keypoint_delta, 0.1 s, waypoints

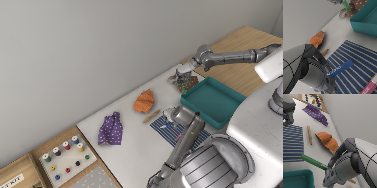R 205 853 943, 0 100 0, -100 0 -4, 0, tips 18 40 122, 19 62 124, 7 48 69, -11 46 62. L 121 929 703, 1 100 0, 41 0 -91, 4, tips 17 -37 123, 19 -65 124, 7 -48 70, -11 -46 62. Base. Camera 1783, -4 70 71, 100 5 0

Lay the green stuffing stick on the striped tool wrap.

R512497493500500499500500502t501505498i501495498m500500500r500500500 L531507491500500506498500495t501495498i501505498m500500500r500501500 B501499500
